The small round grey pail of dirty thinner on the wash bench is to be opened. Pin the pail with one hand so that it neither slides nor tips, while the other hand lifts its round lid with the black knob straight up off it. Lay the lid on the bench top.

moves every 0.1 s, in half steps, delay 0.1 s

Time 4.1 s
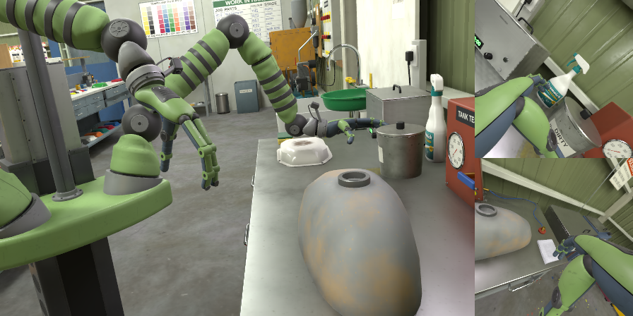C516 R471549420500600500566500424118t515472641i523610644m506610644e363462456 L597582570560522423421502439118t515551624i523366627m506366627e495491589

hold
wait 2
L498498500
L501500496
L515508478t500498502i500502501m500501500
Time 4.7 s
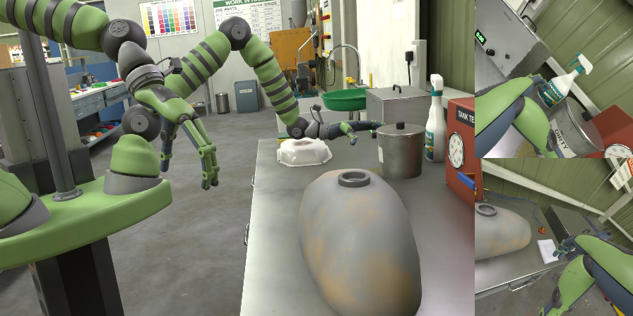C516 R471548420500600500565500424118t515472641i523610644m506610644e363462456 L598583570561521424422500437118t515551624i523366627m506366627e497493589

L531516458t500500501i499500500m500501500
L546522440t500498502i500502501e530534477
L548524434t500496503i500504502m500502501e531538474
L543522437t501500500i500500501m500501501
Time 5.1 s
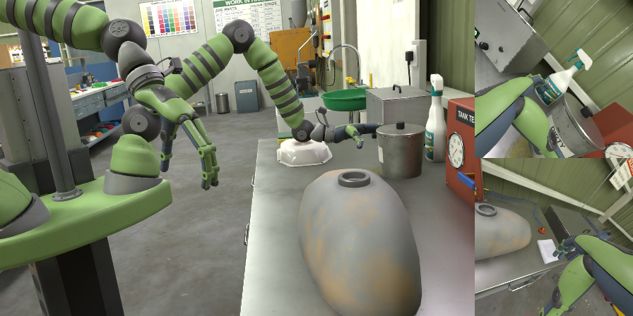C516 R471548420500600500565500424118t515472641i523610644m506610644e363462456 L601585566561521424422500438118t515550625i523367627m506366627e500496586

L537516444t500501499i500499500
L526512459
L516506472
L509502484
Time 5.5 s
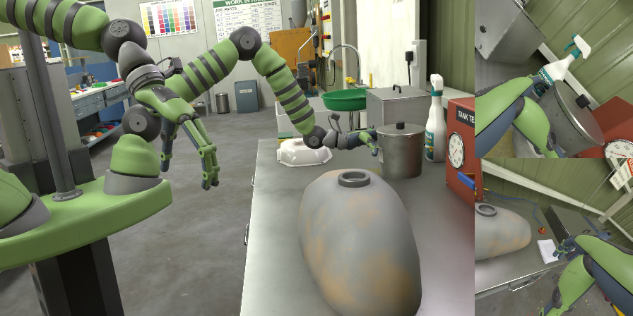C516 R471549420500600500566500424118t515472641i523610644m506610644e363462456 L610589555561521424422500438118t515549625i523367628m506367628e504501582

hold
hold
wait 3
L496496501
L494494501
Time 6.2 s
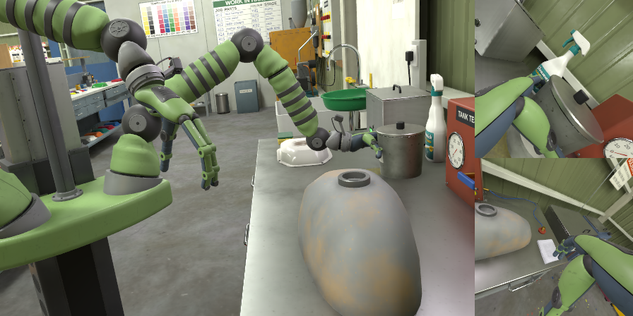C516 R471548420500600500565500424118t515472641i523610644m506610644e363462456 L611590553561521424422500437118t515550625i523367628m506367628e505502581

hold
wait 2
Rt500501500 Lt500501500i500501501
Rt500506502i500494500m500494500 Lt500497504i500505504m500504504
Rt500511502i500488500m500488500
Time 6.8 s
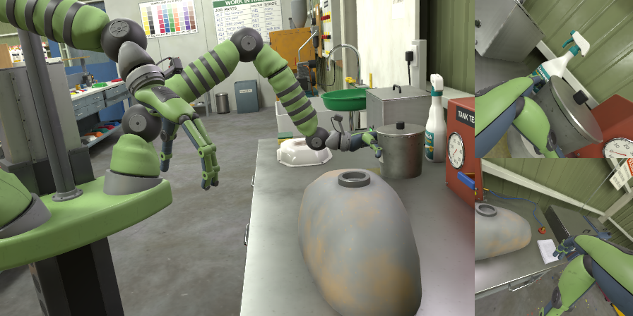C516 R471548420500600500566500424118t515473641i523610644m506610644e363462456 L611590553561521424422500437118t515550625i523367628m506367628e505502581

Rt500511504i500488500m500488500 Lt500496504i500505504m500504504
Rt500512501i500488500m500488500 Lt500497503i500505504m500505504
Rt500510500i500488500m500488500 Lt500497503i500505504m500505504
Rt500506498i500488500m500488500 Lt500497503i500505504m500505504
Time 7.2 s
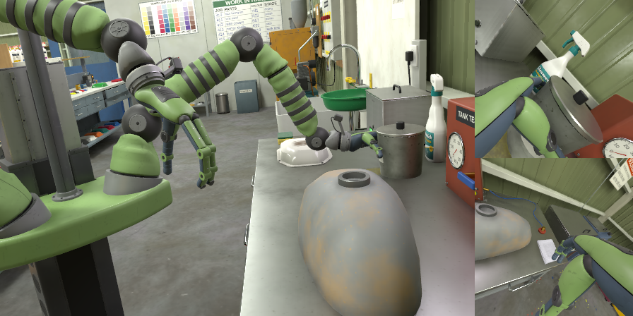C516 R471548420500600500566500424097t515485645i523597644m506597644e363462456 L611590553561521424422500437118t515546630i523373633m506372632e505502581

Rt500505499i500488500m500488500 Lt500496504i500505504m500505504
Rt500506501i500495500m500495500 Lt500494504i500505504m500505504
Ri500496500m500495500 Lt500496502i500506503m500505503
Rt500508499 Lt499497501i500506503m500506503
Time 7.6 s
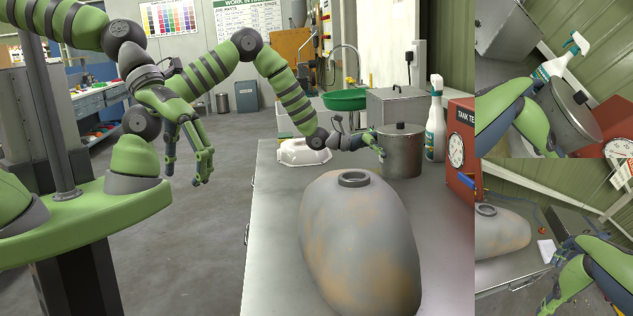C516 R471548420500600500566500424078t515490646i523583644m506583644e363462456 L611590553561521424422500437118t516536637i523380638m506379638e505502581

Rt500506500 Lt500499500i500501500m500506503
Rt499500500i500496500m500498500 Lt500503499m500505503
Rt500507502i500492499m500496499 Lt500506496m500505502
Rt500502501i500499500m500499500 Lt500497502i500506502m500502500
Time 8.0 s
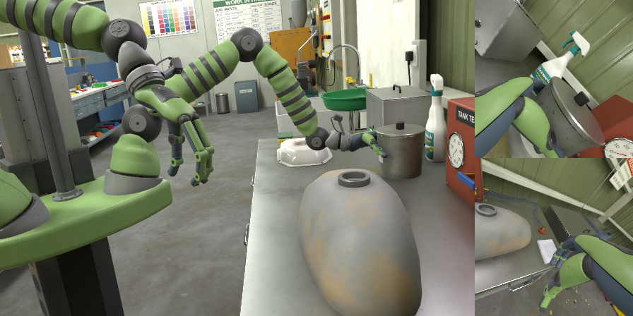C516 R471548420500600500566500424067t515499645i523581644m506581644e363462456 L611589553561521424422500437118t515536636i523382640m506385641e505502581

Rt500501500i500503500m500501500 Lt499486506i500514504m500505500
Lt500472511i499521504m500509500
R506498519500498498500t500499499 Lt500474509i499519503m500510500
R521498547500492498500m500501500 Lt501472507i499525504m500516502
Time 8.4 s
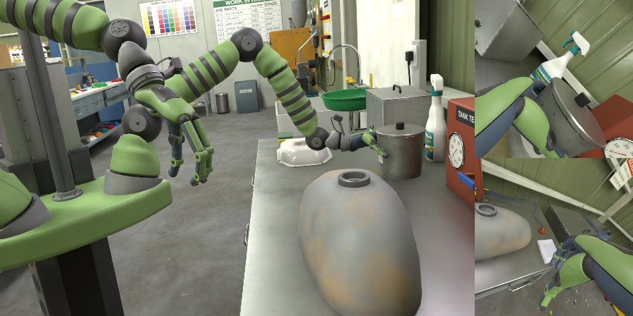C516 R471548420500600500566500424065t515500645i523580644m506580644e363462456 L611590553561521424422500438118t515531639i523387641m506387642e505502581

R537496582502486498500 Lt501476506m500517502
R549494606502482498500 Li499525504
R556494621502482498500 L494490501498500498500i499526504
R557494624501480496500 L488480501495500495500
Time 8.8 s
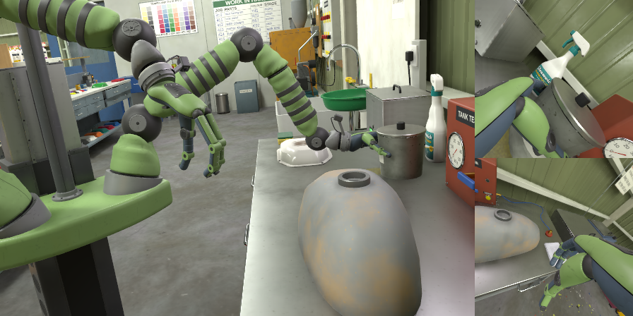C516 R476548431501600500570500429065t515501645i523581644m506581644e366462458 L611590553561521424422500437118t515522642i523387642m506388643e505502581

R558494626501480496500 L476470501492502494500
R558494626501480496500 L460462503490504492500
R558494626501480496500 L437464504492506492500
R558494626501480496500 L419472504495510495500
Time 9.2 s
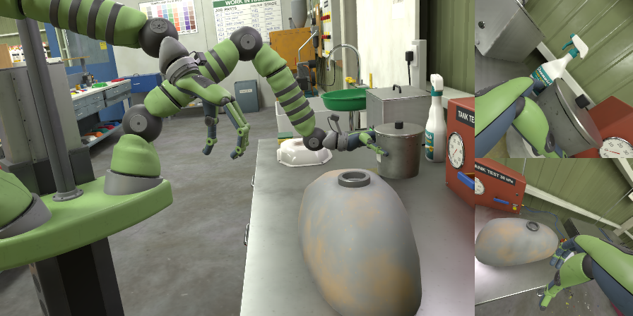C516 R487548452502600501578499437065t515501645i523581644m506581644e372463465 L608587553561517423422500438118t513521643i523386642m505386643e503500582

R558496626501480496500 L403482506497512497500
R558494626501480496500 L391486506498514498500t504484504i499528504m501520502
R558494626501480496500 L381492509500516498500
R558494626501480496500 L379492509500516498500
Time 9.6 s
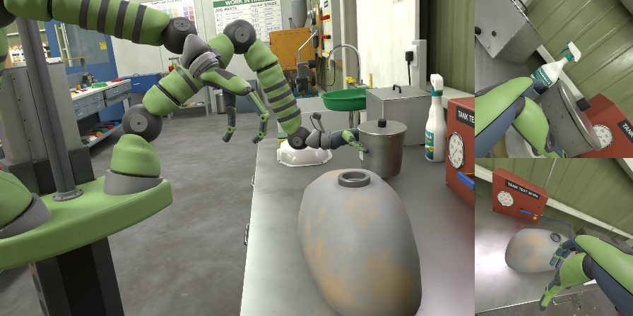C516 R497547474504600502585497447065t515501645i523581644m506581644e380465472 L593584553557514419418500443118t513522643i522386642m505386643e499495585

R558496626501480496500 L379492507500516498500
R560496626503480495500 L378492505500516498500t504483504i499528503
R560498626503480495500 L377494508500516498500e478484530
R559500624501480496500 L377494508500518500500
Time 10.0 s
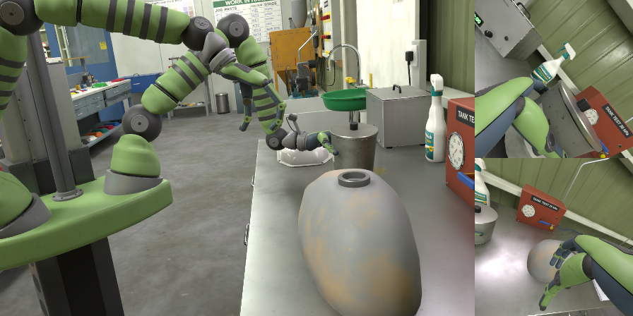C516 R507546495506600503590496457065t515501645i523581644m506581644e389470480 L572584554550514414414500450118t513523642i522387643m505387643e495490588

R558504626501478496500 L379494507500518500500
R558508626501478496500 L382494506500516500500
R558512626503480495500e565568553 L393498506500514500500
R557516624503480495500 L405502505502512500500t503484504
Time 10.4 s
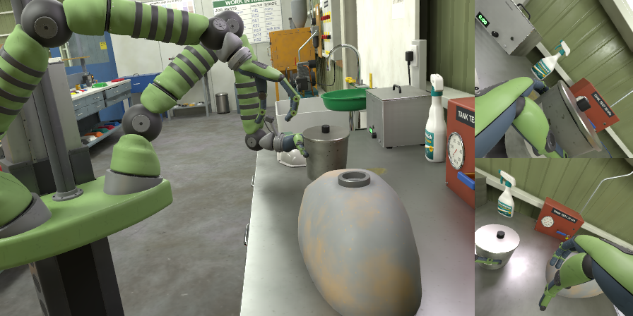C516 R518547517507600504595495469065t515501645i523581644m506581644e399478489 L552584555542514410409500458118t514523642i522387643m505388643e491487593

R557520624501480496500 L423510505504510501500
R557524622501480496500 L441520503509508502500
R553526615501482496500 L459524501509506504500
R548524604501484496500 L476524501509504502500t503485503
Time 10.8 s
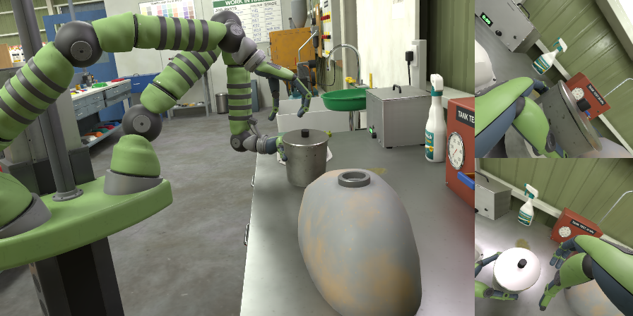C516 R528550538508600506598494480065t515501645i523581644m506581644e410492499 L538586555537516408407500463118t514524642i522387643m505388643e490487595

R540522585501486496500 L485516499507502503500
R530518569501488496500
R518512545
R510506524 Lt498487503i498529503
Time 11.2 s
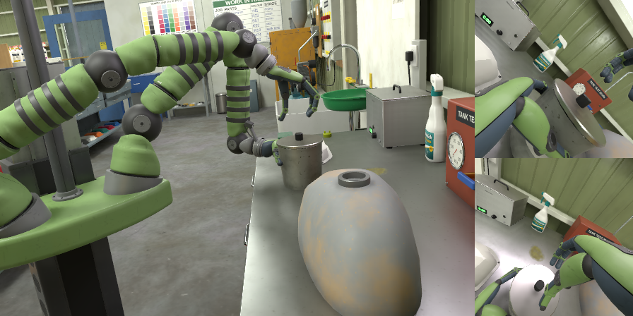C516 R535554554509599507599492488065t515501645i523581644m506581644e418509511 L535589555535520409407501464118t518522643i523387643m507388644e491488595

hold
hold
hold
Lt497486503
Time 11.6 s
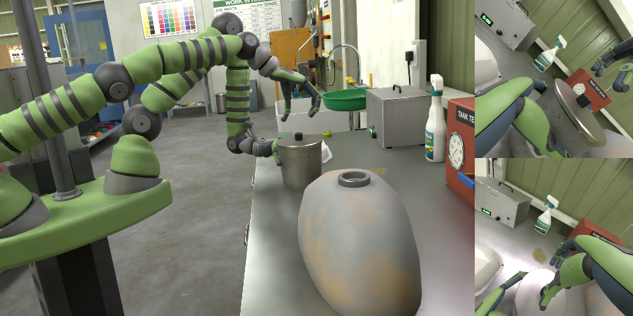C516 R537555557510599508599491490065t515501645i523581644m506581644e419514515 L535590555535520409407501464118t518524642i524388643m507388644e491489595

hold
R494498499
R492496500
hold
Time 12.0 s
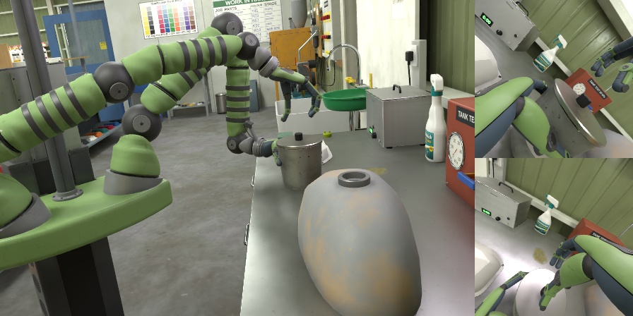C516 R537556557510599508599491490065t515501645i523581644m506581644e419514515 L535590555535520409407501464118t518524642i524388643m507388644e491488595

hold
Lt496487503m499519501
hold
hold
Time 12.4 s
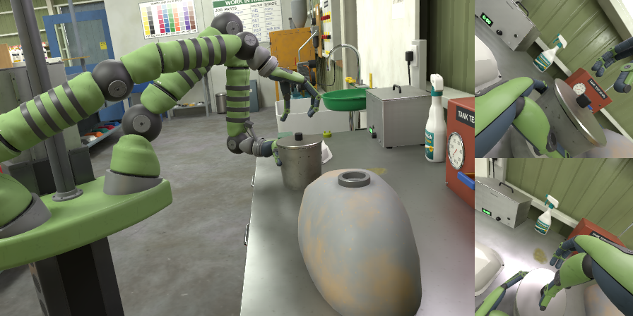C516 R537555557510599508599491490065t515501645i523581644m506581644e419513514 L535590555535520409407501464118t518524642i524388643m507388644e491488595

R496512493t500506501i500495500m500495500
R495528489t500511501i500489500m500489500
R496546482t500512501i500488500m500488500
R496554484t500503501i500498500m500499500
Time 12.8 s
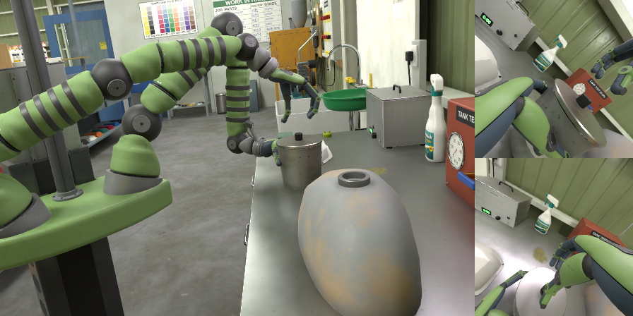C516 R537557557510599508599491490056t515506646i523576644m506576644e418512513 L535589555535520409407501464118t517524642i524388643m507388644e491488595

R497552488t500513501i499492498m500496499
R496544493t500501500i500499500m500499500
R497534497t500512501i499492499m500494499
R498524498t500497499i501501501m500499500
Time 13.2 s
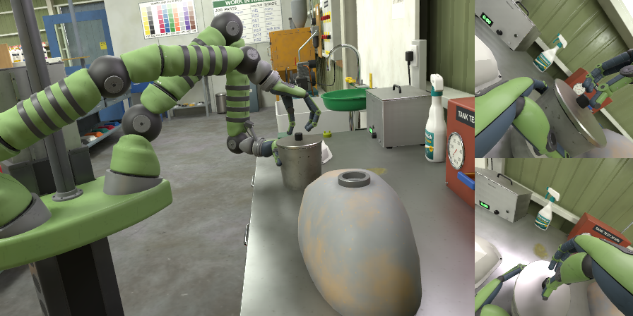C516 R537566555510599508599491490036t515517647i523567643m506570643e419510510 L535589555535520409407501464118t517524642i524388643m507389644e491488595

Rt500504500i500498500m500499500
R496506501t500495499i501502501m500499501
R496500499t500496500 Lt495486503i498530503
hold
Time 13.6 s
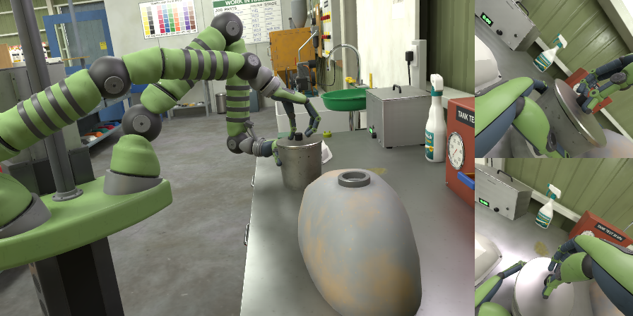C516 R537569554510599508599491490034t515518647i523566643m506568643e419511510 L535589555535520409407501464118t517524642i524388643m507388644e491488595

Rt500498500
hold
Rt500504500i500495500m500495500
hold
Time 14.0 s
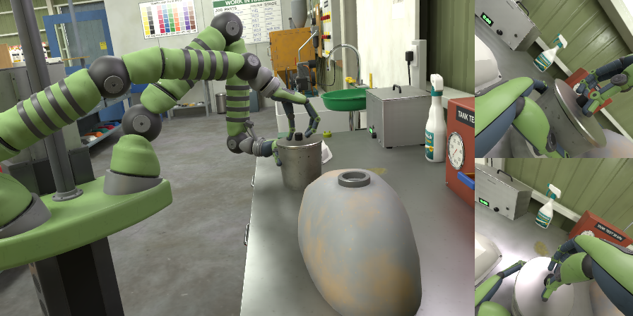C516 R537569554510599508599491490038t515514647i523567644m506567644e419510510 L535589555535520409407500464118t517524642i524388643m507388644e491488595

Rt500505500i500494500m500495500
Rt500505500i500494500m500495500
Rt499500500i500494500m500495500
Rt500499500i500494500m500495500
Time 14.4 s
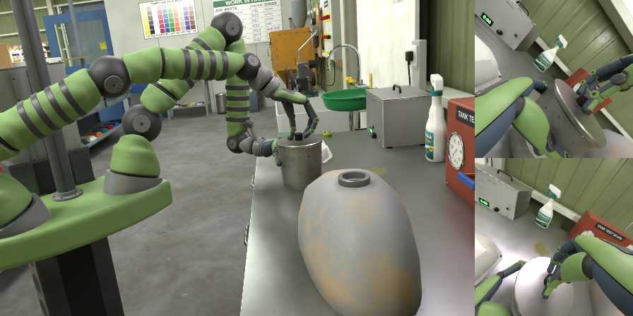C516 R537569554510599508599491490028t515518647i523561644m506561644e419510510 L535589555535520409407500464118t517524642i524388643m507388644e491488595

Ri500494500m500495500
Rt500504500i499497499m500499499
Rt500512501i498494497m500498498
Rt501520500i498491495m500496497
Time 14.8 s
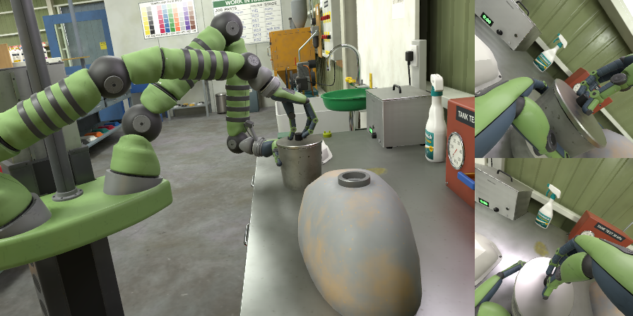C516 R537569554510599508599491490024t515517647i524556645m506556644e419510510 L535589555535520409407500464118t517524642i524388643m507388644e491488595

Rt501523500i498488494m500493497
Rt501518500i498489496m500494498
Rt501515500i498490496
hold
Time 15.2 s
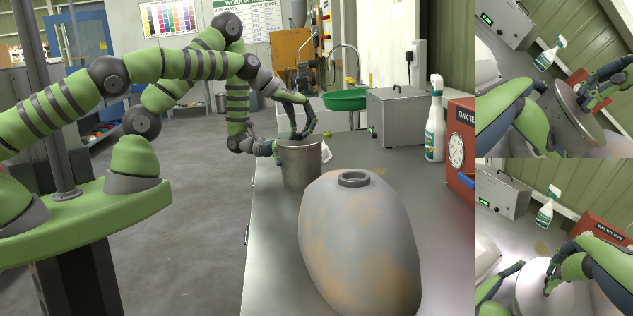C516 R536569554510599508599491490020t515522647i523555643m506557644e419510510 L535589555535520409407500464118t516524642i524388643m507388644e491488595

R498496498t501517500i498488496m500492497
R498490498t501520500i498487495
R498486500t501521499
R498480500
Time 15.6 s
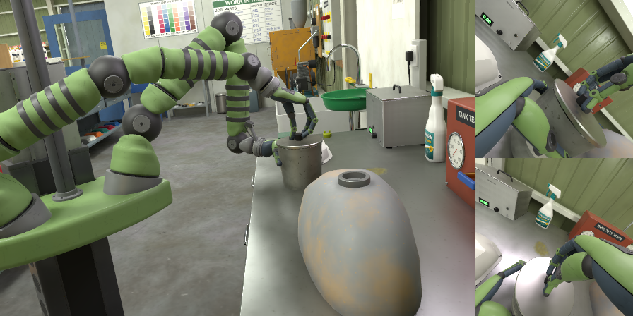C516 R537569554510599508599491490020t515522647i523555644m506557644e419510510 L535589555535520409407500464118t516524642i524388643m507388644e491488595

R496474501m500491496
R496472499 Lt497486503
R494474501500500498500
R496468501501500496500
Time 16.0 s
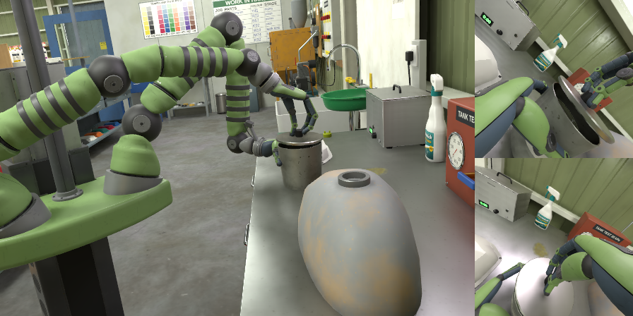C516 R537566554510599508599491490018t514523647i524555644m506558645e418510510 L535589555535520409407500464118t516524642i524388643m507388644e491488595

R494460501
R496454499499500494500
R496456499
Rt503519500m499490495
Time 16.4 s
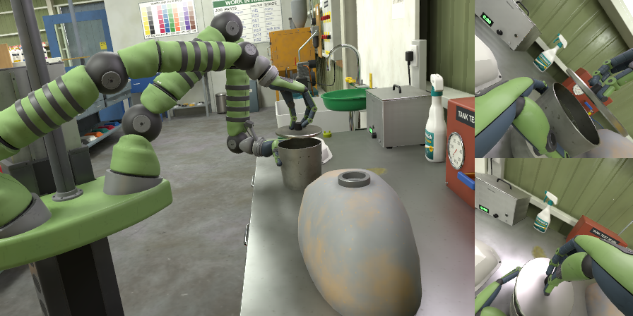C516 R537560554512599508599489490018t514523647i524555644m507558645e417507510 L535589555535520409407500464118t517524642i524388643m507388644e491488595

R496488499
hold
hold
R489498478
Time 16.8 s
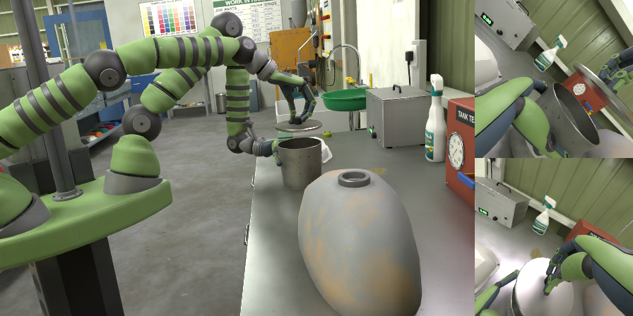C516 R537557554513599507599488490018t515523647i524555644m506558645e417506510 L535589555535520409407500464118t517524642i524388643m507388644e491488595

R479498453
R468500423e476432430
R461502408e467428419
R454504389
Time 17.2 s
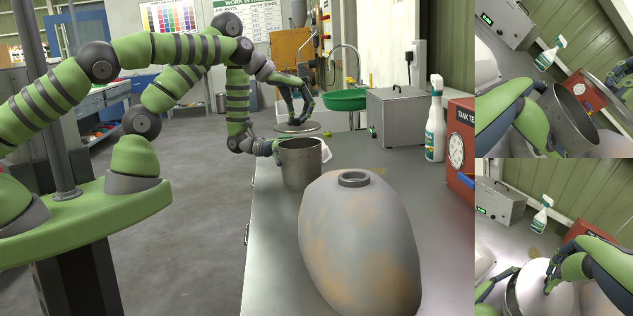C516 R534557548513599507599487490018t515524647i524555644m506558645e414500505 L535589555535520409407500464118t517524642i524388643m507388644e491488595

R450510380
R449528376
R453552386
R463584410
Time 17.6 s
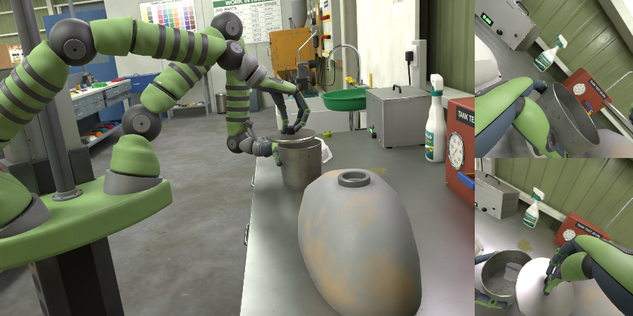C516 R527559529514599507599487490018t515524647i524555644m506558645e407487490 L535589555535520409407500464118t517524642i524388643m507388644e491488595

R473610436
R484626465
R491630486
R495618497
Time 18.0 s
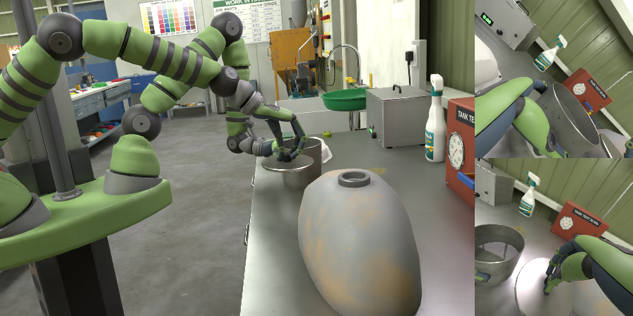C516 R523576516513599507599487490018t515524647i524555644m506558645e406486486 L535589555535520409407500464118t517524642i524388643m507388644e491488595

R496606501
R496586501
R496568499
R498546498
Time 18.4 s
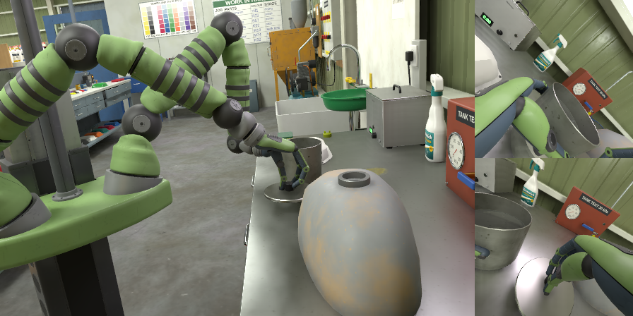C516 R522595516513599507599488490018t515524647i524555644m506558645e411492494 L535589555535520409407500464118t517524642i524388643m507388644e491488595

R498530500
R498514500
hold
R496502501
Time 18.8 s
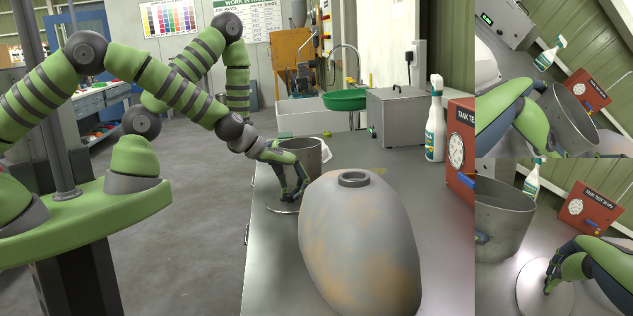C516 R523602515513599507599488490018t515523647i524555644m506558644e412495499 L535589555535520409407500464118t517524642i524388643m507388644e491488595

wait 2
R496500501t501514499i498491496m500492496
R496498501t500505500i499497499m500497499
R496496501t500499500i500501500m500501500
R498494498i500501500 L498502500
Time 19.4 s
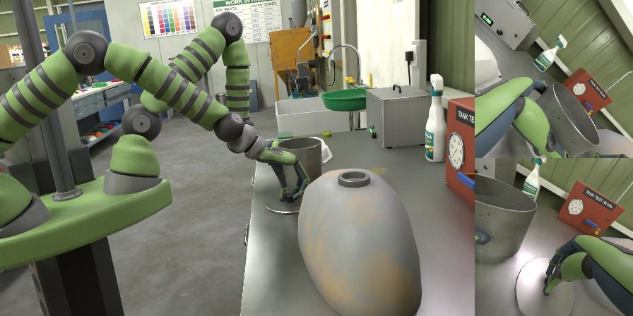C516 R522602516513599507599487490019t515522647i524555644m506558644e412495499 L535589555535520409407500464118t517524642i524388643m507388644e491488595

R498490498t500499501i500502500m500502500 L504490499498500498500
R498484498t500498500i500502499m500502499 L510476500493500497500
R498474500t500494500i500507499m500507499 L527468500489498496500
R496464501t500488499i500514500m500512499 L543464500491494496500
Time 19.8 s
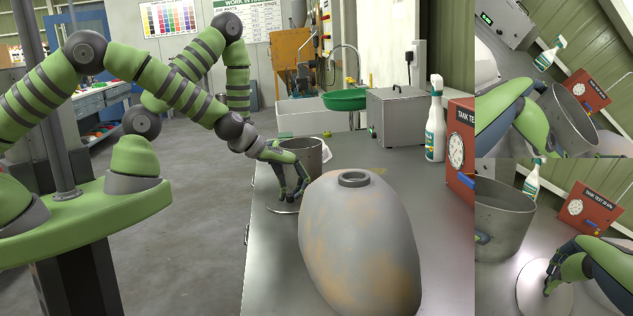C516 R523601515513599507599488490023t514521647i524558644m506560645e412495498 L536589555535519408407500464118t514524642i522388643m506388644e491488595

R496448499t501484498i499517500m500515500 L564472500493492497500
R495432497t501481497i499518500m500516500e485474454 L579482496495490497500t504469507i499530502m501520499
R490414494t500481497i499517500m500517500e477466444 L596488499498488498500
R485398489i500513500m500513500e468460440 L606492498500486498500
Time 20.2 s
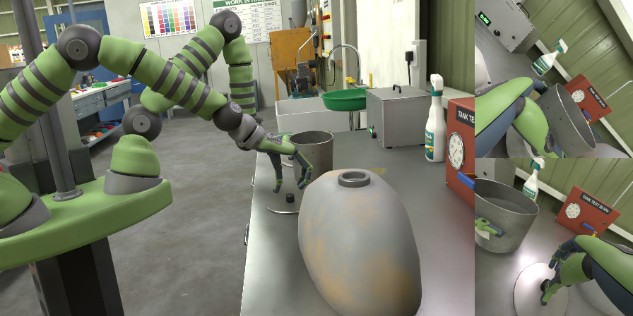C516 R522593515513599507599488490056t515505646i523576644m506576644e410491494 L546584555539514409408500461118t511524642i522388643m505388644e490487594

R475388479t500494499e458452440 L613492499502484498500
R466386469 L614492497500484498500
R455390457 L614492497500482500500
R450396452 L614494497500484500500
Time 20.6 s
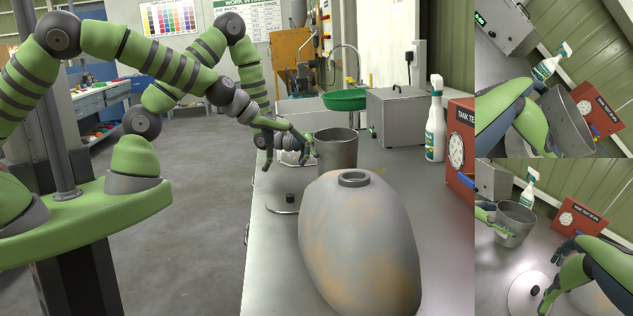C516 R520576512514599507599487490081t515492644i523588644m506589644e403483484 L565584556546514412411500454118t510526641i522389643m505389643e493489591

R445406449 L615492498502482500500
R448414450 L615492498502484498500
R453428457 L612492497500484498500
R461442464 L606492498500484500500
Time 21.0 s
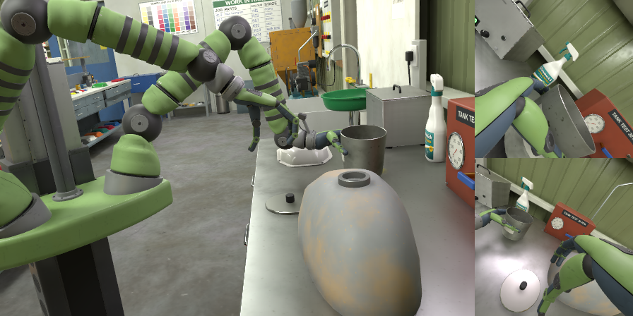C516 R512559504514599507599487490081t515492644i523588644m506589644e392474474 L585584555553514417416500446118t510526641i522389643m505389643e497493587

R474464477 L596496499502486500500
L584498499504488501500
L566508499507490503500e520530489
L548516501507492505500
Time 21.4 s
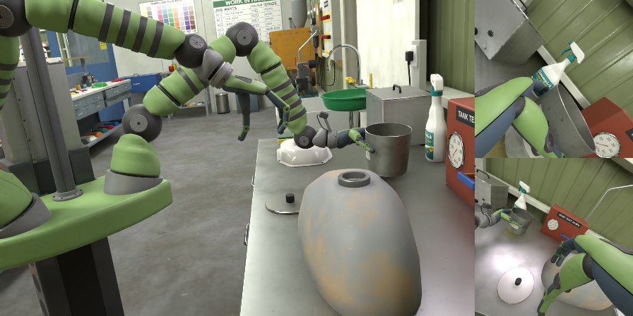C516 R507552499513599507599487490081t515492644i523588644m506589644e387470470 L603585555559515421420500440118t510526641i522389643m505389643e502498584

L529516500507496505500
L515514501507498505500
L504508499
hold
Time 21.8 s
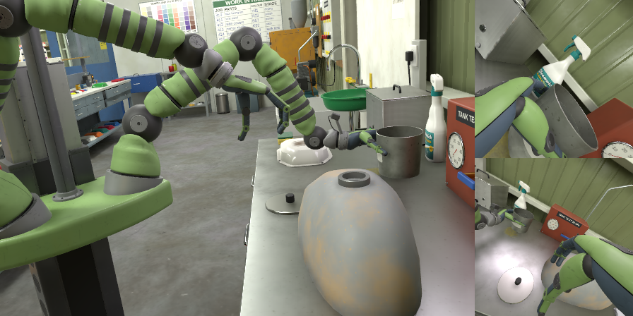C516 R507552499513599507599488490081t515492644i523588644m506589644e386470470 L610588555561519423422500438118t512526641i522389643m506389643e504501583

hold
L496500501
hold
hold
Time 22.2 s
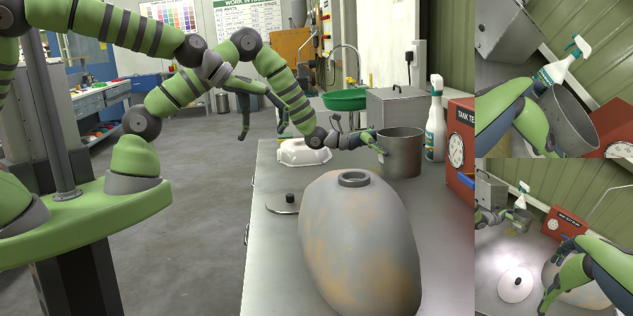C516 R507552499513599507599488490081t515492644i523588644m506589644e387470470 L610589556561520424422500437118t514526641i523389643m506390644e504502582

L498502500t501473507i499523502m500514500
Lt501495502i500504498m500498496
L498500498t501514492i500487491m500483489
Lt501520487i500481487m500477485
